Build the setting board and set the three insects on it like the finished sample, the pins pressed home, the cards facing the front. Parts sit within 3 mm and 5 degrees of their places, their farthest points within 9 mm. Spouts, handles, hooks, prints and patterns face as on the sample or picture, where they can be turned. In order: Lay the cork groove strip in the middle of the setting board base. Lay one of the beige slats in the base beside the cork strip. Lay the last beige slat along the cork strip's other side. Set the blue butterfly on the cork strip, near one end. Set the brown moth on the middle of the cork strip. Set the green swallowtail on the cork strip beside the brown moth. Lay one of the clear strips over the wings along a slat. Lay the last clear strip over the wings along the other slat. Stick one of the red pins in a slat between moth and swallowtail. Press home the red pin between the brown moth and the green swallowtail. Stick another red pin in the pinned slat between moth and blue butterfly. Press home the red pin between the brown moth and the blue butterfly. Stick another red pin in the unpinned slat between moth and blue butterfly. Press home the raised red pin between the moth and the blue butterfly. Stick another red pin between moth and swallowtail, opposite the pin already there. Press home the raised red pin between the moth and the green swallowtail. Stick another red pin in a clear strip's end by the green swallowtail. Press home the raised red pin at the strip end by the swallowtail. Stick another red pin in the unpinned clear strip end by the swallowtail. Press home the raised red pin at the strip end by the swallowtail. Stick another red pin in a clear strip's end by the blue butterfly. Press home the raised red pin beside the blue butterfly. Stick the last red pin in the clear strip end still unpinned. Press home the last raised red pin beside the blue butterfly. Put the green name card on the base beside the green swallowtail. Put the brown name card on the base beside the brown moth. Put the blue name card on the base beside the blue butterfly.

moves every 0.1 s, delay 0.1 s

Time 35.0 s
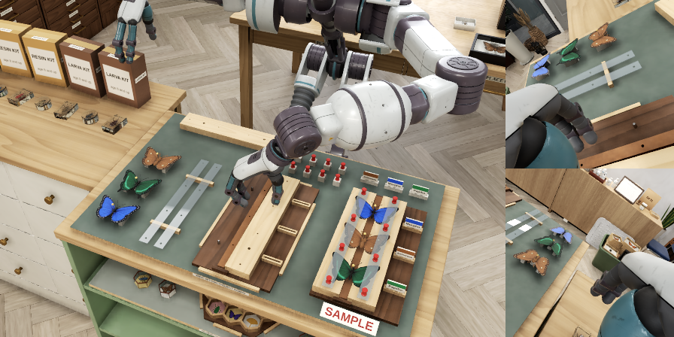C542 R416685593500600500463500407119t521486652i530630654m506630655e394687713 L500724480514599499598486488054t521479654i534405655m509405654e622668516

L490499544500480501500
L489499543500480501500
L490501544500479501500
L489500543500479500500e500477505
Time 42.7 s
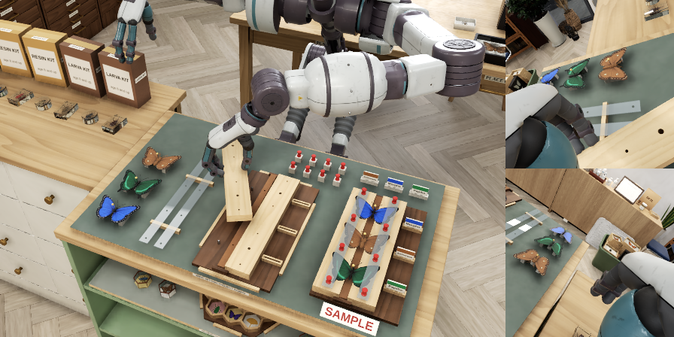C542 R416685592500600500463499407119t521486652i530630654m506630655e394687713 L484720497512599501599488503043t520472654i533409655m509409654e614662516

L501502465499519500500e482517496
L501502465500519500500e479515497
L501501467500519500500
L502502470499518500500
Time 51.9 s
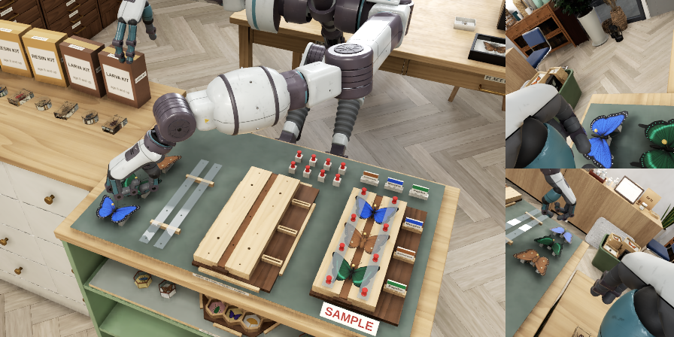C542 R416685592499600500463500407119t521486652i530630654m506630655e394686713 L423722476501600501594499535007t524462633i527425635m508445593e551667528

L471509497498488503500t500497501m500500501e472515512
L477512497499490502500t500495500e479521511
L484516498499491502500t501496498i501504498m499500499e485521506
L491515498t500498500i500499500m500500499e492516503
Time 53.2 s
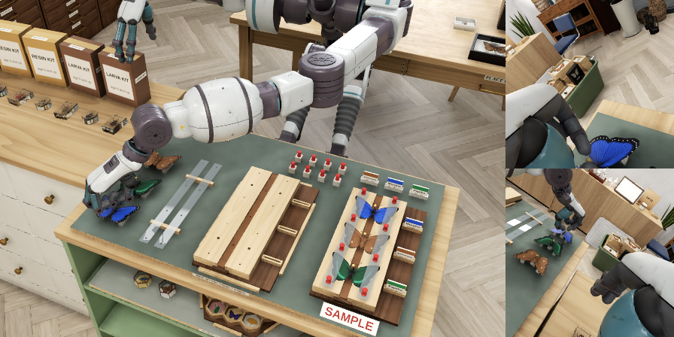C542 R416685593500600500463499407119t521486652i530630654m506630655e394687713 L411731475497600499586503552000t524456634i527428636m508446593e540677533

Lt500496500i500505500
Li500505500
Lt500501499i500501499
Lt500499498i500502498m500500498
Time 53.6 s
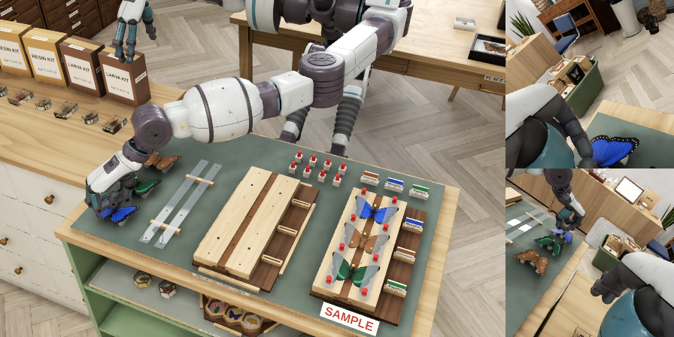C542 R416685593500600500463499407119t521486652i530630654m506630655e394687713 L411731475497600499586503552000t524453634i527432636m508446593e540677533

Lt501498498i501502498m500501496
Lt501496498i501503499
L500499500m500500496
L500493500m500500496
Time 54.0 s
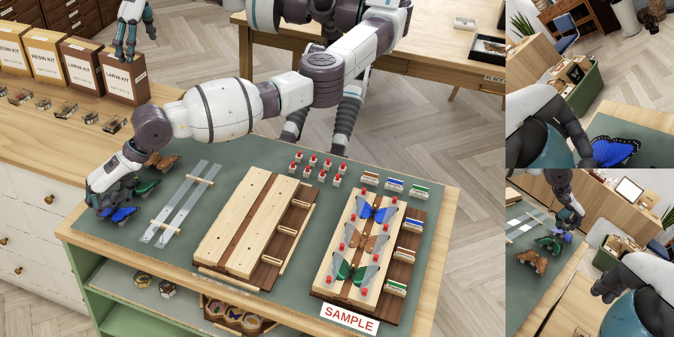C542 R416685593500600500463499407119t521486652i530630654m506630655e394687713 L411731475497600499586503552000t524453633i528432635m508446590e540677533

L501486500m500500496
L505482500m500500496
L511482501m500500497
L521485503t500497499i500503498m500500497
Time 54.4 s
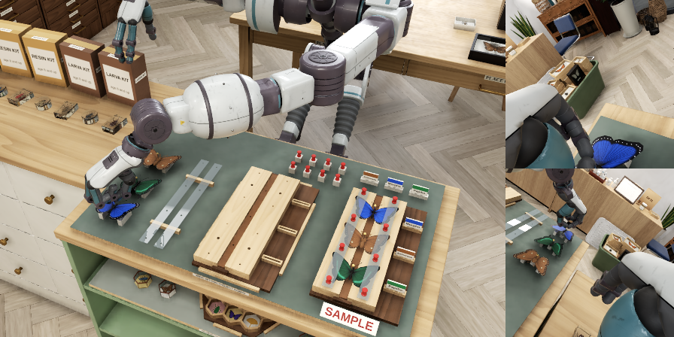C542 R416685593500600500463499407119t521486652i530630654m506630655e394687713 L412726475497600499586503552000t524452633i528433635m508446585e543674532

L532488506m500500497
L544491508m500499497e557483476
L552493509m500499497
L556495510
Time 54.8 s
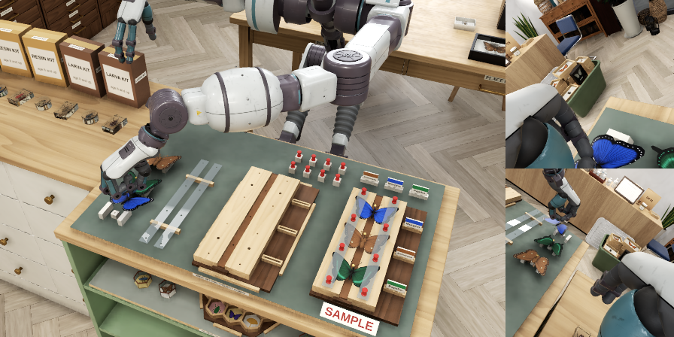C542 R416685592500600499463499407119t521486652i530630654m506630655e394687713 L426721478496600498585504552000t524452633i528433635m508445581e564667522

L556499511m500499498e561493483
L556500511e562490488
L556501511502500499500
L557499511
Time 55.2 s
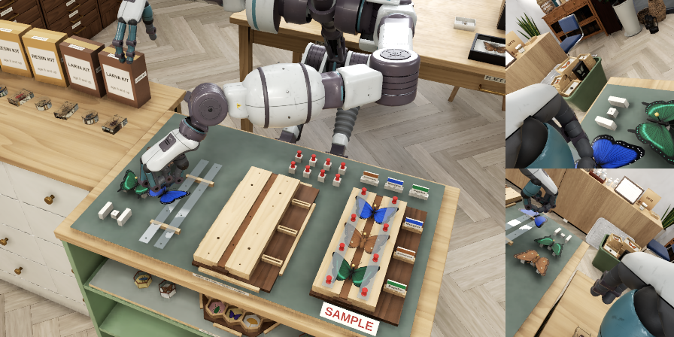C542 R416685592500600499463499407119t521486652i530630654m506630655e394687713 L449720482496600498585504552000t524452633i528433635m508444579e590664517

L557500511e558496497
L557501510
L557501510
L556500510e555498505
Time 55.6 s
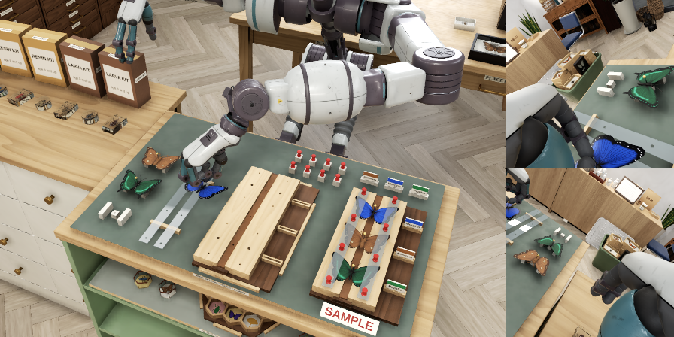C542 R416685593500600499463499407119t521486652i530630654m506630655e394687713 L472720486496600498585504552000t524452633i528433635m508444579e614664516

L556500510
L554501510
L550503510
L540504508e538502509
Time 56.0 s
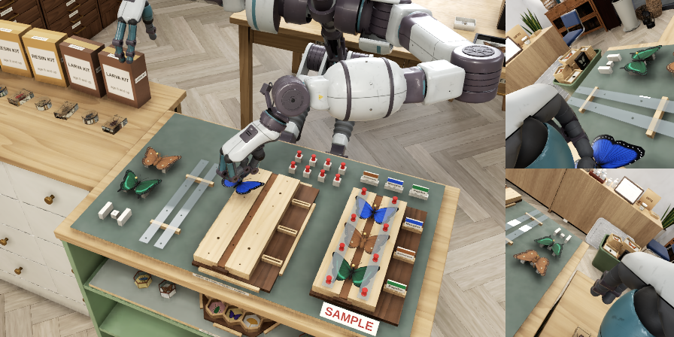C542 R416685593500600499463499407119t521486652i530630654m506630655e394687713 L494720490496600498585504552000t524452633i528433635m508444579e636665519

L530505505e527499509
L518506503e516500505
L509507502t501498499i500502499m500500501e508504502
L503505500t501499500i500501500m500501503
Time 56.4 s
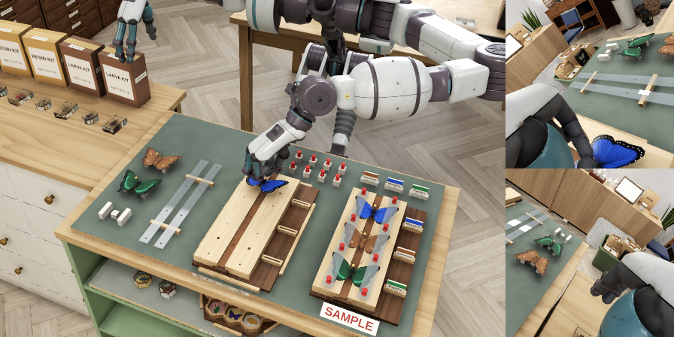C542 R416685593500600500463499407119t521486652i530630654m506630655e394687713 L505722492496600499585504552000t524452633i528433635m508444579e644665522

Lm500501504
Lm500501504
Lm500500503
L500500501500499500500
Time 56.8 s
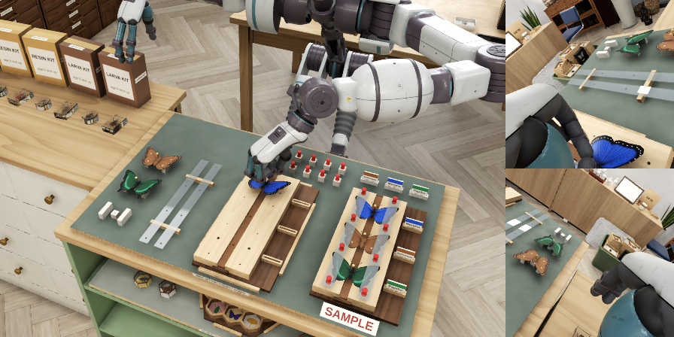C542 R416685593500600500463499407119t521486652i530630654m506630655e394687713 L505723492497600499585503552000t524452633i528433635m508445583e644665522

L500500500501496500500m500500502
L501500499503492499500
L501500499503490499500
L500500500503490499500
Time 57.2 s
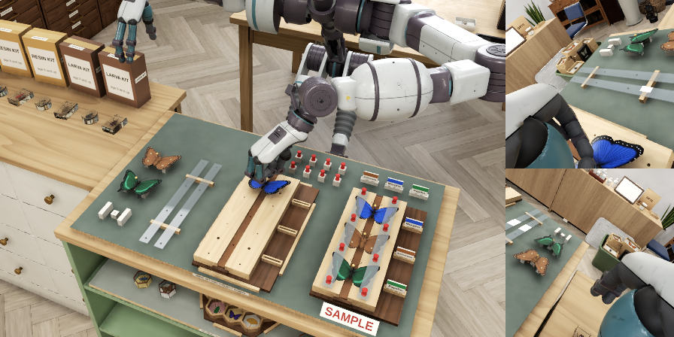C542 R416685593500600500463499407119t521486652i530630654m506630655e394687713 L506723492497600502581501558000t524452633i528433635m508445585e643665521

L500500500503492499500
L500500500502493500500
L500502500501496500500
L500504500
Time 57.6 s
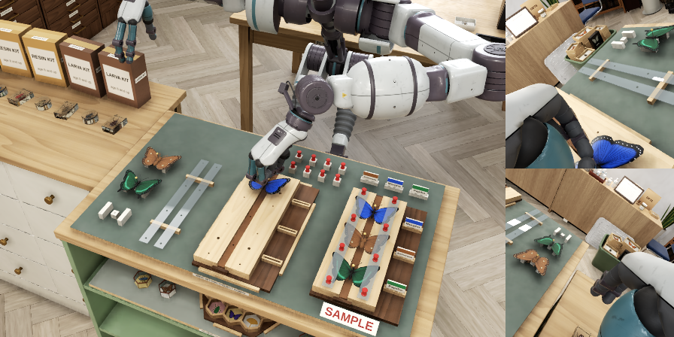C542 R416685593500600500463500407119t521486652i530630654m506630655e394687713 L506723492497600505574499567000t524452633i528433635m508445585e642664521

L500505500
L500505500
L500504500
L500504500
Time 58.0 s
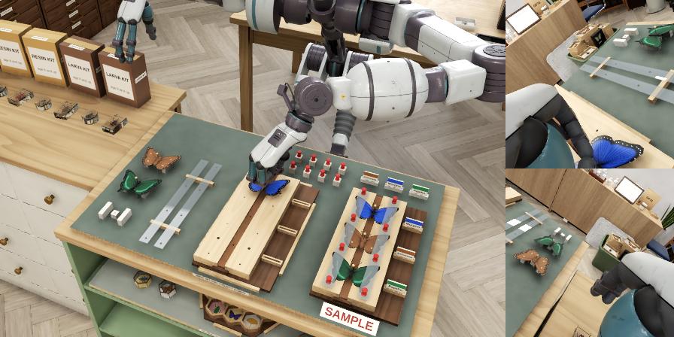C542 R416685593500600500463500407119t521486652i530630654m506630655e394687713 L506725492498600505574498567000t524452633i528433635m508445585e642665521

L500505500
L500506500e500499500
L500507500
L500507500i500502499
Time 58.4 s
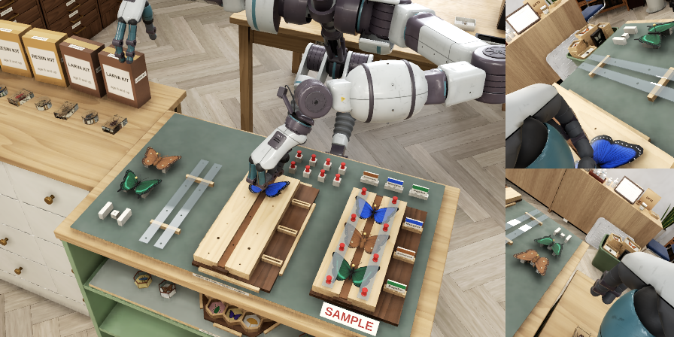C542 R416685593500600500463499407119t521486652i530630654m506630655e394687713 L506727492498600505574498567000t525452633i528433635m508445585e642665521

L500508500t500498499m500500499
L501507500t500497499
L500506500i500503499m500500498
Lm500500498
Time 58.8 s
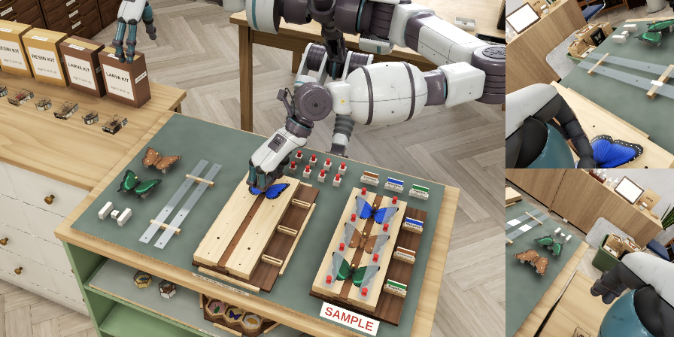C542 R416685593500600500463499407119t521486652i530630654m506630655e394687713 L506728492497600505574499567000t524452632i528433634m509445584e642666521

hold
hold
L500502500t500498500i500502500
L500500501t500499500i500501500
Lt500501500i500499500
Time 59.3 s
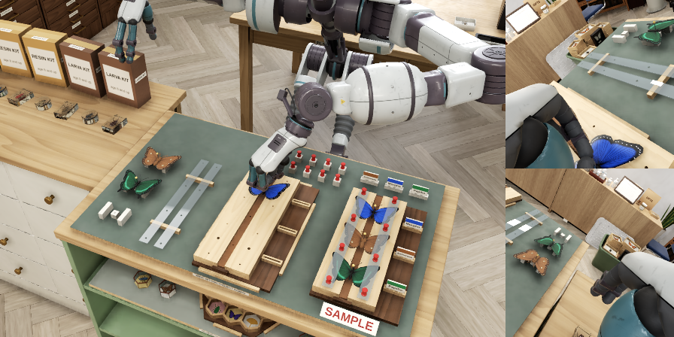C542 R416685593500600500463499407119t521486652i530630654m506630655e394687713 L506728492497600505574498567000t524452633i528433635m509445583e642666521

hold
Lt500502500i500499500
L500500500i500499500
L499495500t500504500i499497500
L496491502t500505500i499493500m500500503
L487490505499501500500m500500506
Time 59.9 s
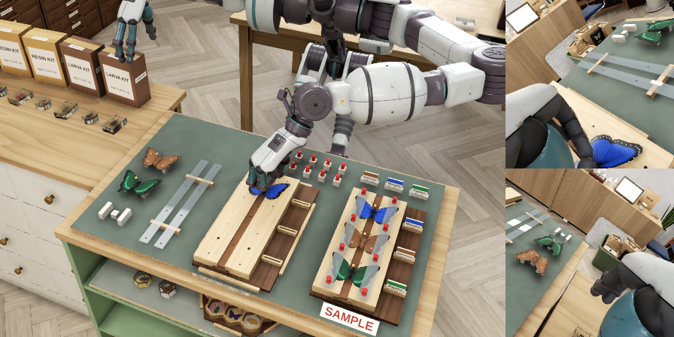C542 R416685592500600500463500407119t521486652i530630654m506630655e394687713 L506727492498600505574498567000t524455633i527430635m509445583e641666521

L476494510499503500500i499496501m500500507e480493494
L464497514499503500500m500500507e468493492
L455498518499503500500m500501504e460493491
L448498521499503501500m500500503e453495491
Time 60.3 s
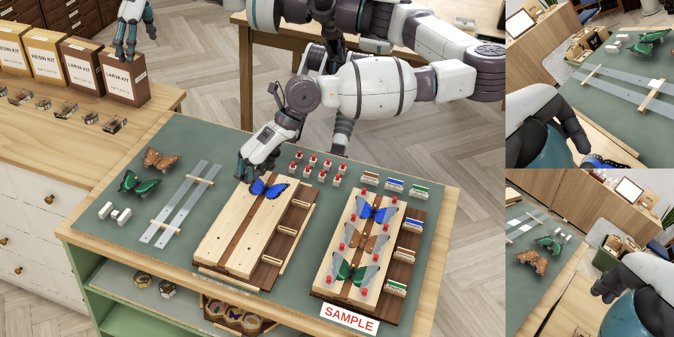C542 R416685593499600500463500407119t521486652i530630654m506630655e394686713 L495725496498600504576499565003t524458633i526425635m509446591e629663518

L445498522499504501500e449496493
L444500522499504501500e447497494
Re500502499 L445500523498503501500e447498497
L445501523498503501500e446500499
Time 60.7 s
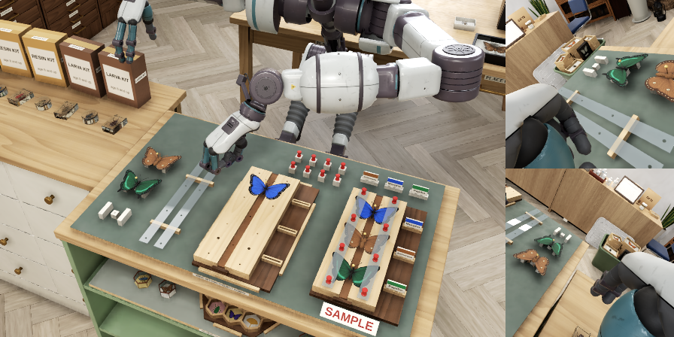C542 R416685593499600500463500407119t521486652i530630654m506630655e394687713 L472724506498600503580500561003t524458633i526425636m509446593e608661516

L445500523498503501500e445498502
L445502523499503501500e445500504
L445501522498504501500e448502506
L450504520498504501500e452505507
